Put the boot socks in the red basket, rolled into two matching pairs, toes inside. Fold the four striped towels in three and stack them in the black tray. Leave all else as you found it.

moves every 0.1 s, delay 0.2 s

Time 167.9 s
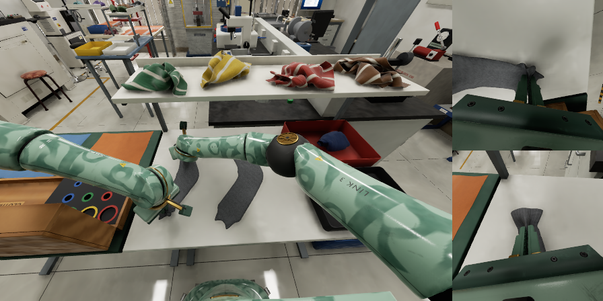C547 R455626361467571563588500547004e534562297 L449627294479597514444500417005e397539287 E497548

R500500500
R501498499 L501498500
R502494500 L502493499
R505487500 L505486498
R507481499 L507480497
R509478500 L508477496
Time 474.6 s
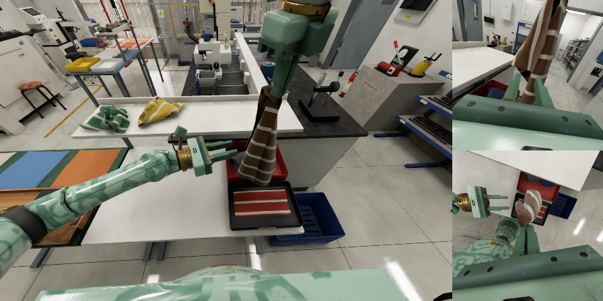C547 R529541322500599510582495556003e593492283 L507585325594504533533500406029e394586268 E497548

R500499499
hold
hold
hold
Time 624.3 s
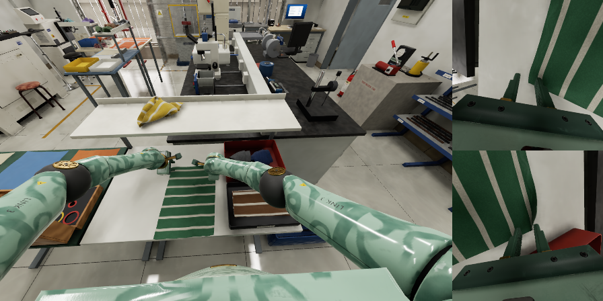C547 R485669362489588547498453588025e532583290 L429669370507588547506547412031e411575289 E497548

R499499502
hold
hold
hold
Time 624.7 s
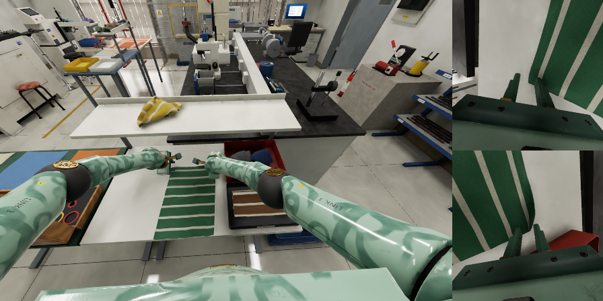C547 R485669363487587547498452588025e530583289 L429669369507588547506547412031e411575289 E497548

R500499500500500500504
R500497500500500500519
R500495500
R501494501500500500509
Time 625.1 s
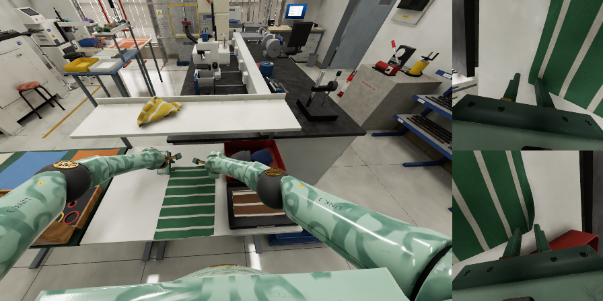C547 R485668363487587547498452588044e531583289 L429669369507588547506547412031e411575289 E497548

R500492501
R500491500
R500490500
R500489500500500500503e511492510
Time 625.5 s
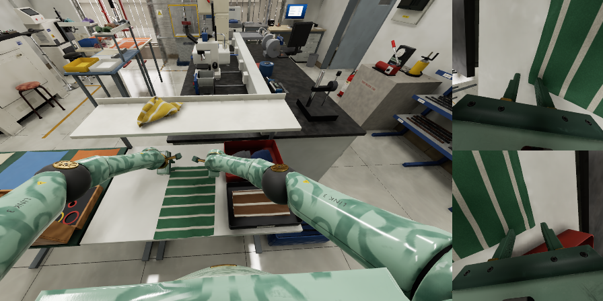C547 R485666364487587547498452588053e533582291 L429669369507588547506547412031e411575289 E497548

R500489499e511492509
R500489499
R500489498
R501489497
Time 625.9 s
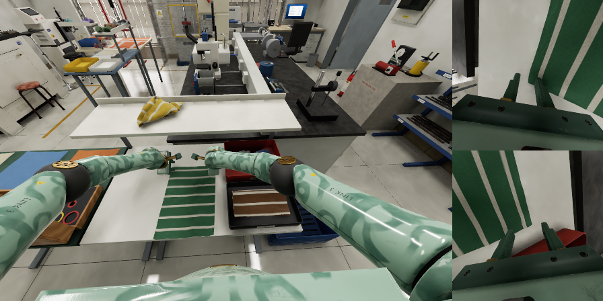C547 R485661364487587548498452588056e538579295 L429669369507588547506547412031e411575289 E497548

R501490497
R500491497
R500493498
R499495499
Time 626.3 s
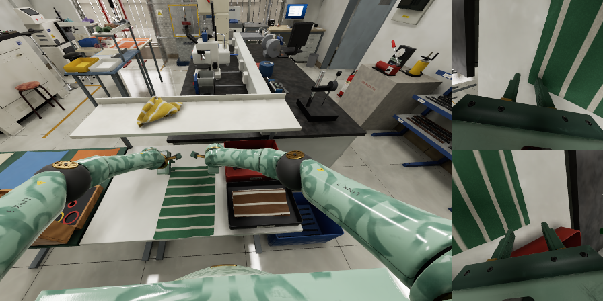C547 R485657363487587548498452588056e543577297 L429669369507588547506547412031e411575289 E497548

hold
hold
hold
R501499498 L500497498
R501499497 L500495496500500499500
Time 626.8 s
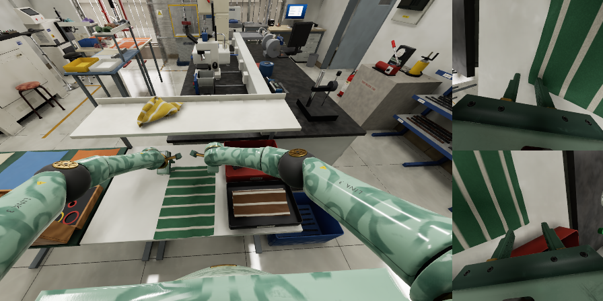C547 R485656363487587547498452588056e544576298 L429669369507588547506547412031e411575289 E497548

R501497495499500500500 L500491493
R500497493 L501488491500500499503
R501496492499500500500 L500486489500500498500
R501496490498500500500 L501486487500501498504e481484496
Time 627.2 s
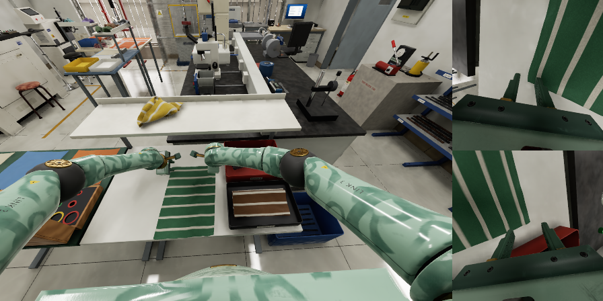C547 R485655362487587547498452588056e545576299 L429667368507588547507547412031e408573288 E497548

R502496488497500500500 L501486484499501499500
R502496486496499500497 L502487481497500499503
R502496483496499499500 L502488476495500500500
R502496481495500499500 L502488473494500500504
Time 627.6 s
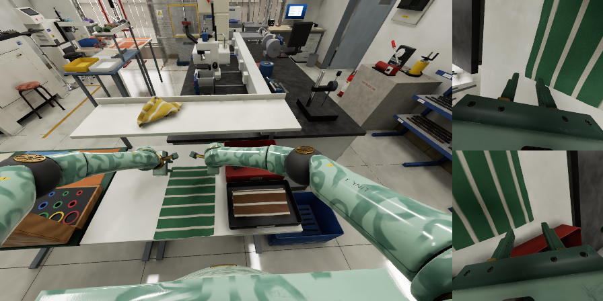C547 R485654357487589544498456590056e550575300 L430661362510588546507546411039e398565286 E497548

R502497479494500499500e508495503 L501489471494500500500
R502497479494500499500e508494503 L501490471493500500503
R502497478494500499500 L502490471493501501500
R502496479494500499497 L502490470493501501504
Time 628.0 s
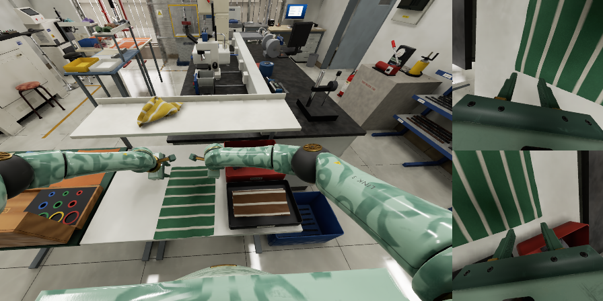C547 R486652349488592537497462593053e554574301 L430656350509592539507539408046e391560282 E497548

R502497478494499499500 L502490471493500500500
R502498477493499499500 L502493471493500500500
R502501476492500498500 L501498472492500502500
R502504476492500497505 L501502472491500503505
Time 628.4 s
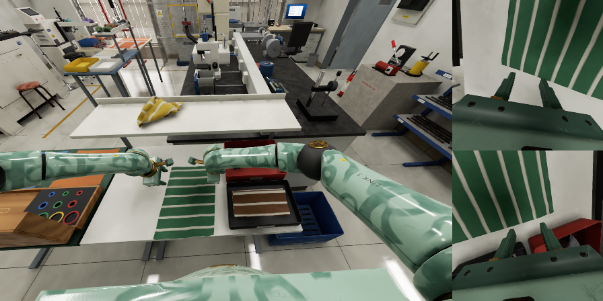C547 R486651341489595530497469595050e556573302 L431652340509595531506531405050e387557280 E497548

R502506474491500497500 L502505473491500503500e501496502
R502507473491500496500 L502506473491500502500e503496504
R502507473491500496500 L502507474490500502500e503497504
R501507474491500496504 L501507473490500503504e503501503
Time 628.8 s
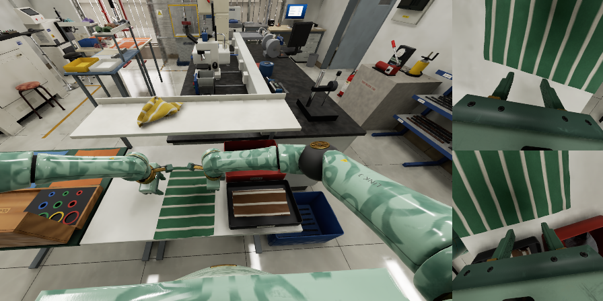C547 R487653329492598517496482598055e556574301 L431653326505598518505518402055e386554279 E497548

R501507475492500496500 L502507475491500503500
R501506476492500496500 L502506476492500503500
R502505481494500498500 L501505482494500502500
R501503489496500499500 L501503488496500501500e499504498
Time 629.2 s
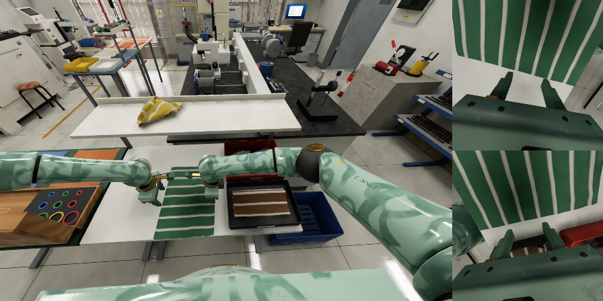C547 R488656318498600505495495600059e554575300 L432656316501600505505505400059e387555280 E497548

R501501495 Le499504498
L500500498499500500500
hold
hold
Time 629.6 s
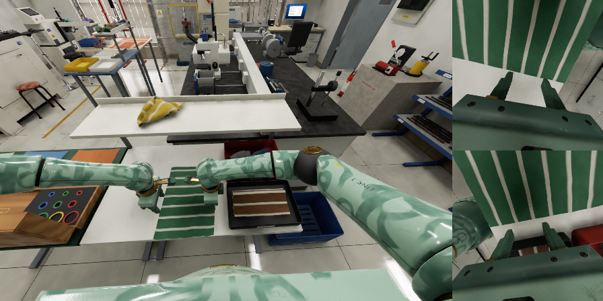C547 R488657314500600500495500600059e554576300 L432657312500600500505500400059e386556280 E497548

R500503500 L500502500
R499507500 L499506500
R498514501 L498513500
R497519501500499500500 L498518500
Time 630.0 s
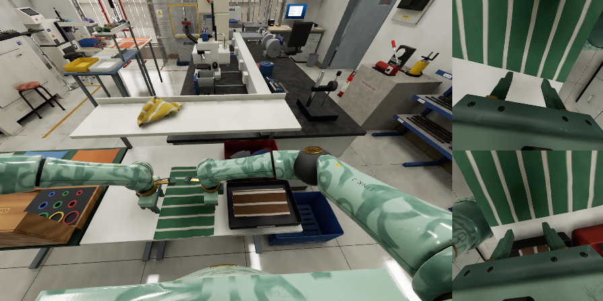C547 R488658314500600500495500600059e554576300 L432658311500600500505500400059e387556280 E497548

R497521501 L498520500
R497520501 L498519499
R498516501 L498515499500499500500
R499512500 L499511500
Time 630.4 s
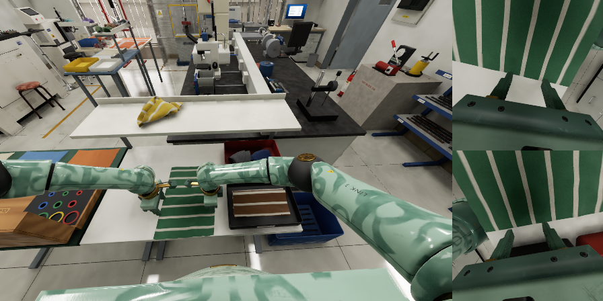C547 R487665315500600500494500600059e550581297 L431665312500600500505500400059e389561280 E497548

R500510500 L500509500
R500508500 L500507500
R500505500 L500505500
R500503500 L500503500
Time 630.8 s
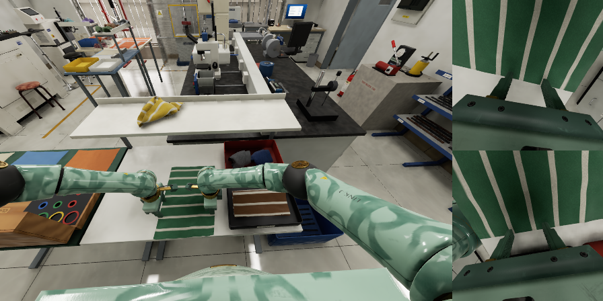C547 R487671315500600500494500600059e548584295 L431670312500600499506499400059e390564280 E497548

R500502500
hold
hold
hold
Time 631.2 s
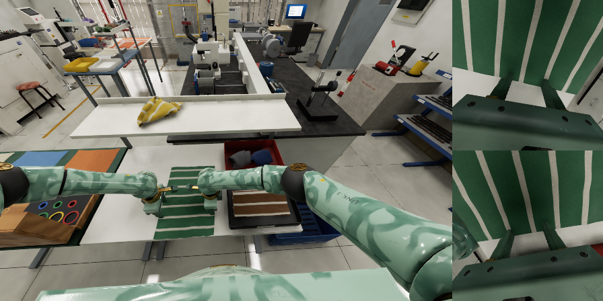C547 R487673315500600500494500600059e547585294 L430672312500600500506500400059e391565280 E497548

R500500499 L500500499
R500501499 L500501499
R500502500 L500502500
hold
R500501500
L500500499
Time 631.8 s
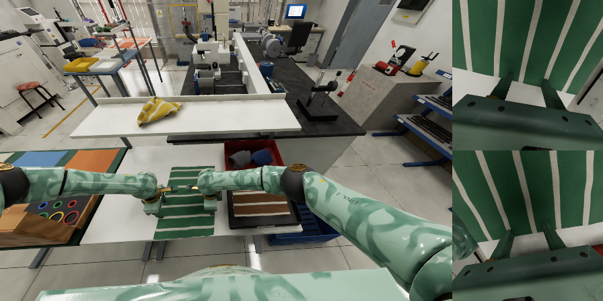C547 R487674315500600500494500600059e547585293 L430672312500600500506500400059e391566280 E497548

hold
hold
R501501500500500500490 L500500500500500500490
hold
hold
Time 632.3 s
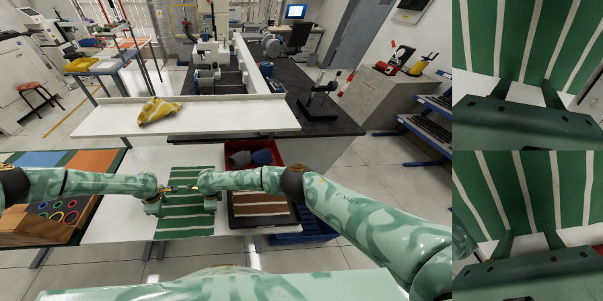C547 R486674315500600500494500600059e546585293 L430673312500600500506500400058e391566280 E497548

hold
R500501499500500500490 L500500500500500500490
hold
hold
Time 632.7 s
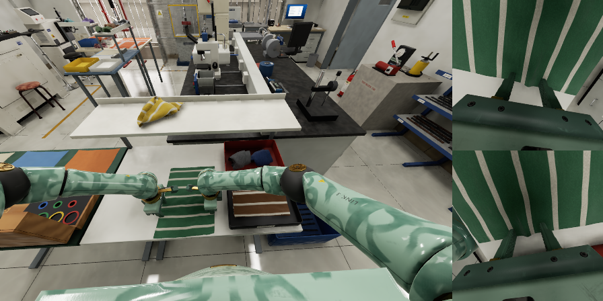C547 R487674315500600500494500600039e547585294 L430673312500600500506500400039e391566280 E497548

hold
R500501500500500500490 L500500500500500500490
hold
hold
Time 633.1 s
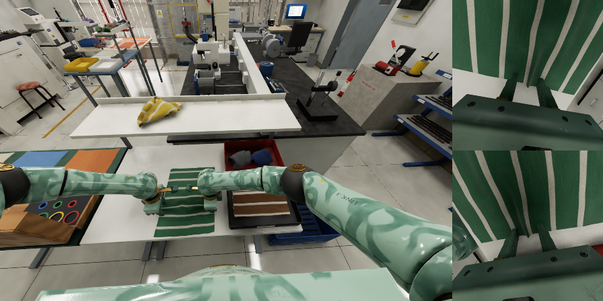C547 R486674315500600501494499600029e547585293 L430673312500600500506500400029e391566280 E497548

hold
R501501500500500500490 L500500500500500500490
hold
hold
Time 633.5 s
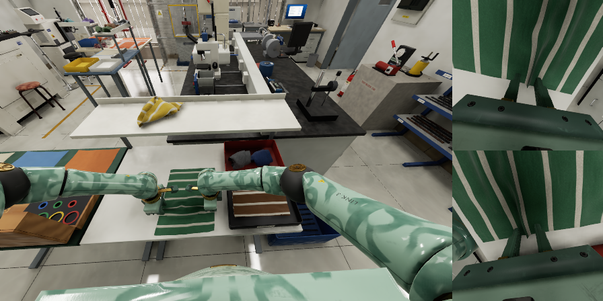C547 R486674315500600501494499600019e546585294 L430673312500600500506500400019e391566280 E497548

hold
R500501500500500500493 L500500500500500500493
hold
hold
hold
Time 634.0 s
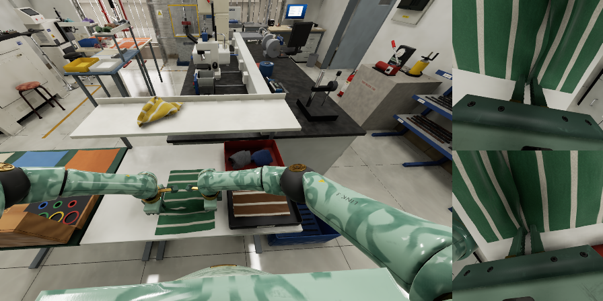C547 R486674315500600500494500600012e546585294 L430673312500600500506500400012e391566280 E497548

R501500499500500500494 L500500499500500500494
R501500499500500500494 L500499499500500500494
R500499500500500500495 L500499500500500500495
R500499500
L501499500
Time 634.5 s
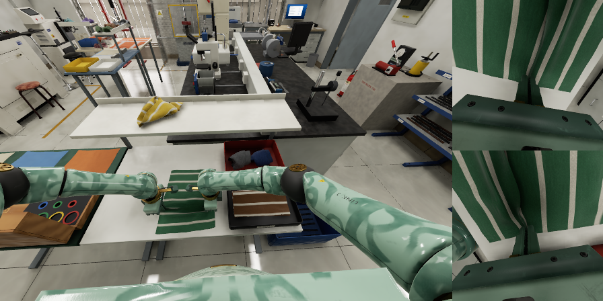C547 R487674315500600500494500600002e547585293 L430672312500600500506500400003e391566280 E497548

hold
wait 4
R500497500 L500497500
R500494500 L500494500
R501489499 L500489500
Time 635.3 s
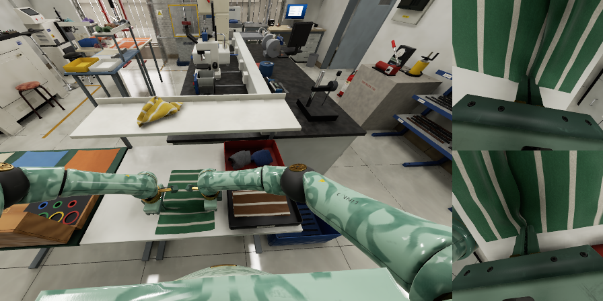C547 R487673315500600500494500600002e547585294 L431672312500600500506500400002e391565280 E497548

R501485499500500501500e507490508 L500485499500500499500
R500482499 L500482499500501499500
R500481499499500501500 L500481500500501499500
R500481500 L501482500
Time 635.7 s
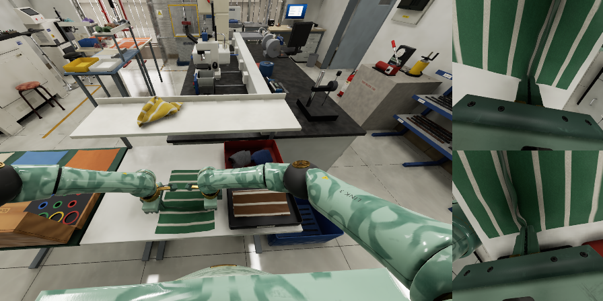C547 R487669315499600501494499600002e549583296 L430668312501600500506500400002e389563280 E497548

R500481499500501501500 L500481500500500499500
R500481499500501501500 L500481499
R501481499 L500481499500500499500
R501479499500500501500 L502480500
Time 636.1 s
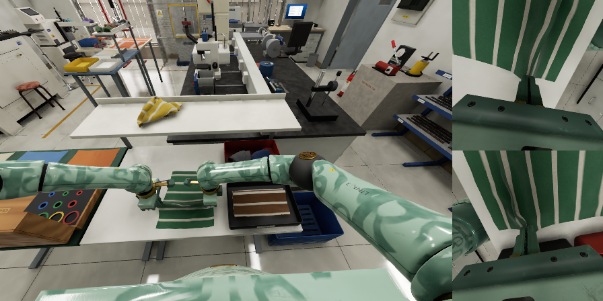C547 R487660315498600500495499600002e553577299 L430659312502600501505500400002e385557277 E497548

R502477499500500501500 L503478500500500499500
R504474499 L504475499500500499500e495484498
R505472499499500501500 L505472499
R506471499 L505470499499500498500
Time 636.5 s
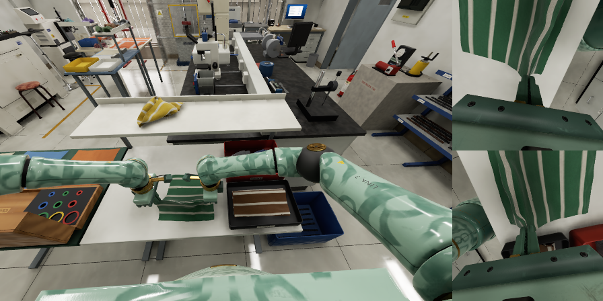C547 R487653315496600500495499600002e556574301 L431652312503600501505501400002e383553276 E497548

R506471499500500501500 L506471499
R506471498500500501500 L506471499
R506471498 L506471499500500499500
R507471499500500501500 L506470499
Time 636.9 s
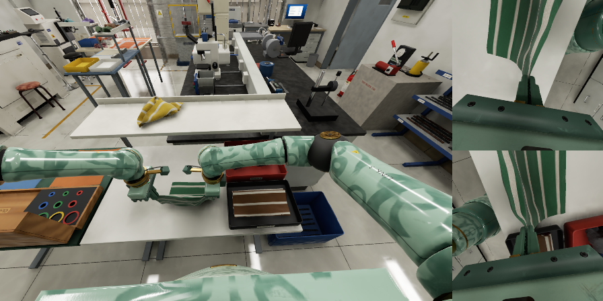C547 R489641315495600500495499600002e561567304 L433640311506600500505500400002e380547275 E497548

R507470499500500501500 L506470499500500498500
R507471498499500501500 L507471499
R508472498499500501500 L508472499
R511475498500500501500 L511474499500500499500
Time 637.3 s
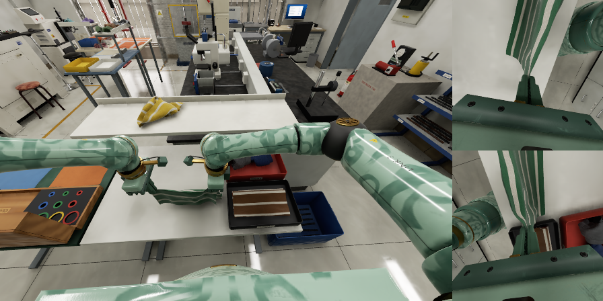C547 R492628314493600500495499600002e566559306 L436627311507600501505500400002e378541273 E497548

R515477497 L515477498
R518480497 L519480497e508485509
R520482497499500501500 L521481497
R522482497 L522482497500500499500
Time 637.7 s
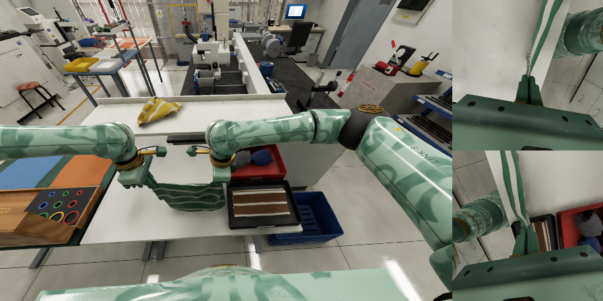C547 R496617313491600500495499600002e572552307 L440616310509600501505500400002e379535273 E497548

R522482497 L522482497
R521482496 L521482496
R520484496500500500500 L520483497
R513490498 L513490498
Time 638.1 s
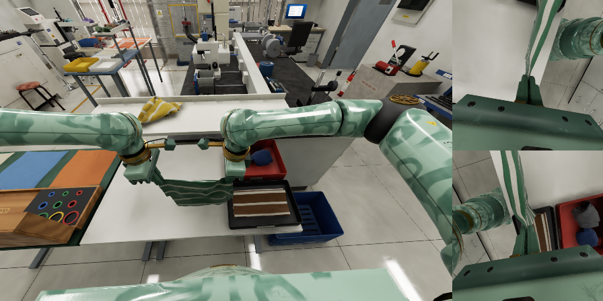C547 R505609312490599500495500600002e582546306 L449608309509600501505500400002e383530277 E497548

L505496499
hold
L499500500500500499500
hold
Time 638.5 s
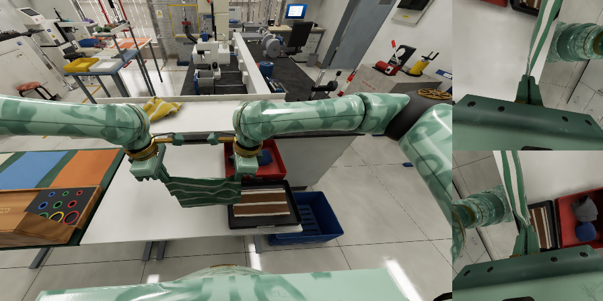C547 R510605311490599500495500600002e587543304 L454604308509600501505500400002e386526280 E497548

hold
hold
hold
hold
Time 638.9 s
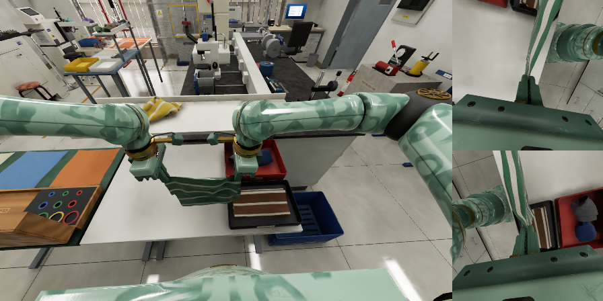C547 R510605311490599500495500600002e587543304 L454604308510599501505500400002e386527280 E497548

hold
R510495498 L510495497
R520491496 L520491496
R526492495 L526492495
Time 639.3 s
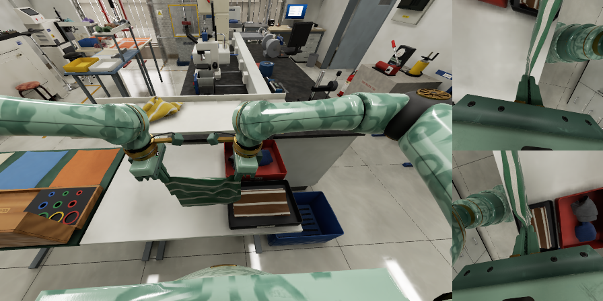C547 R511605311490599499495500600002e589543304 L455604308510599501505500400002e387526280 E497548

R527496494 L528495495
R527498494 L527497494
R527498494 L527498494
R527499494 L527499494
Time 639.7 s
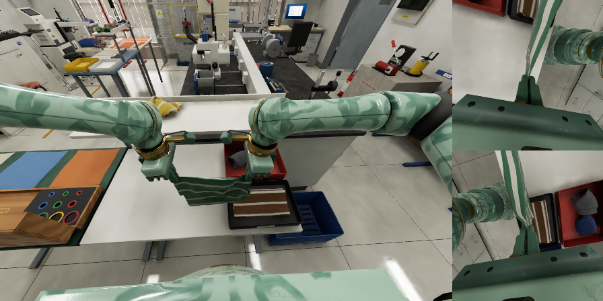C547 R521602309489599500495500600002e599541299 L465601306510600501505500400002e395523286 E497548

R527499494 L528499494
R527499494 L528499494
R527499494 L527499494
R527499494 L527499494
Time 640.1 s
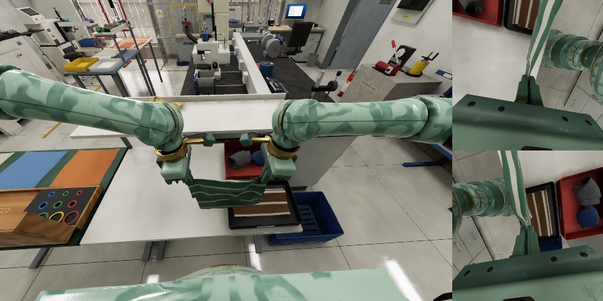C547 R533602306490599500495500600002e610541291 L477601304510600501505500400002e406521292 E497548

R527499495500500500500 L526499494
R525500495 L525499494
R522500496 L523500495500500499500
R520500497 L521500496
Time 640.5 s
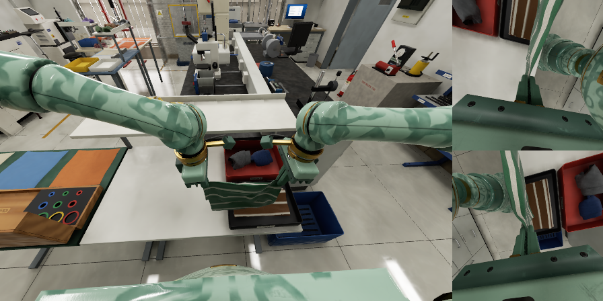C547 R543601304489599500495500600002e618542284 L487601302510600501505500400002e414521296 E497548

R519500497 L519500497
R519501497 L518500497
R519501497 L518501497
R518501497 L518501497
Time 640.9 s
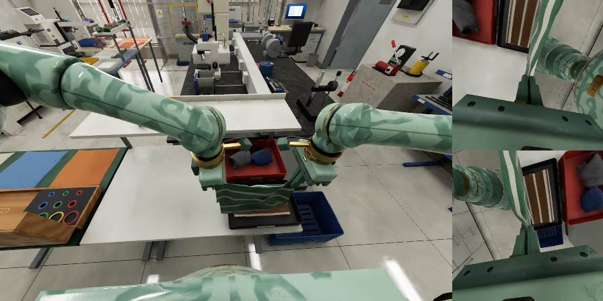C547 R552602303489599500495500600002e624542276 L496601300510599501505500400002e423520298 E497548

R518501497 L518500497
R518501497 L518500497
R517501497 L517501497
R514503497 L515503497
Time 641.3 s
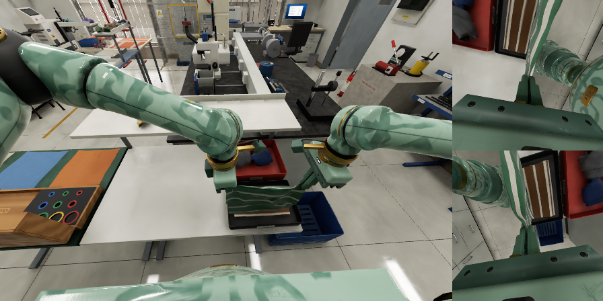C547 R560602302490599499495500600002e629542269 L504601299510599501505500400002e431521300 E497548

R511505497 L512505496
R508507497 L508507497
R506508496 L506509497
R505509496 L505509496
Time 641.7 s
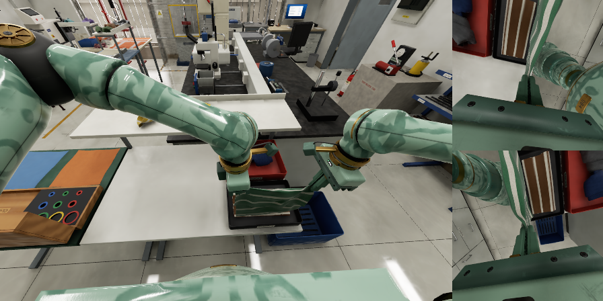C547 R566604300490599499495500600002e632543262 L510603298510599501505500400002e437522300 E497548

R505508497 L504508496
R503506498 L503506498
R502504499 L502504499
hold
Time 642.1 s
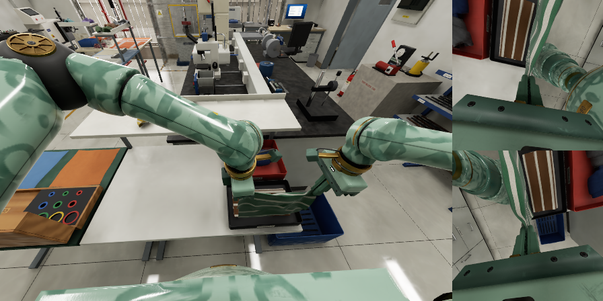C547 R569607299490599499495500600002e633544259 L513606296510599501505500400002e440524301 E497548

L500500499
hold
hold
hold
